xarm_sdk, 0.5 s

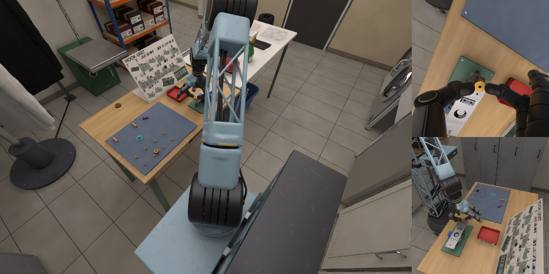R 567 -518 83, 10 5 -99, 90 43 11, 18, tips 0 -23 158, 30 106 171, 0 19 160, -30 106 171. Base. Camera -16 145 863, 36 -47 -81, -80 -60 0
arm.set_servo_cartesian([566.7, -518.3, 82.6, 173.9, -0.2, 115.4])
arm.set_gripper_position(102)
arm.move_thumb(0.0, -22.9, 157.5)
arm.move_index(30.3, 106.1, 170.6)
arm.move_middle(0.0, 18.7, 160.2)
arm.move_ring(-30.3, 106.3, 170.6)
base.move(0.0, 0.0, 0.0)

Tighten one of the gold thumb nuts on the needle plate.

arm.set_servo_cartesian([567.3, -519.2, 81.3, 174.3, -0.2, 60.3])
arm.set_gripper_position(21)
arm.move_thumb(0.0, -18.2, 155.5)
arm.move_index(30.3, 98.5, 175.1)
arm.move_middle(0.0, 10.1, 156.1)
arm.move_ring(-30.3, 99.2, 175.0)
base.move(-0.1, 0.0, 0.0)
